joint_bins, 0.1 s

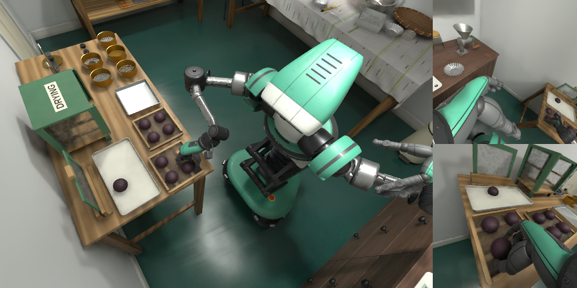R joints 104 49 -78 128 -130 103 -57, 544 -128 22, 23 23 -95, 70 -71 0, 36, tips 16 12 125, 15 80 125, 7 45 65, -10 43 57, -22 41 52. L joints 75 116 31 108 -48 110 -74, 244 286 432, 46 -63 -63, -65 -72 24, 96, tips 15 12 123, 21 -106 124, 4 -106 125, -13 -107 122, -28 -104 102. Torso joints 85. Base. Camera 726 228 891, -34 -38 -86, -82 57 8

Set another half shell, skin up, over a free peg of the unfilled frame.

129 128 129 128 129 129 127 101 128 128 128 128 129 128 128 128 128 128 128 128 128 128 128 128 128 128 128 128 128 128 255 128 128 128 128 128 128 128 128 128 128 128 128 128 128 128 128 128 128 128
